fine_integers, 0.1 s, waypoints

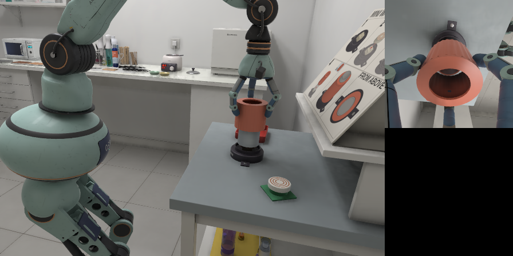R 498 -190 144, 1 0 -100, -73 68 -1, 76, tips 0 -45 146, 41 24 146, -39 23 146. Base. Camera 252 -881 356, 11 93 -36, 99 -11 3
49834,-18971,14368,-12560,28748,-75,7591,0,-4532,14618,4078,2365,14640,-3896,2331,14634,0,0,0

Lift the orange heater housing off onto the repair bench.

48026,-20698,19683,-12566,28773,-33,6109,0,-1392,13660,85,39,12966,57,286,12942,40,-46,0
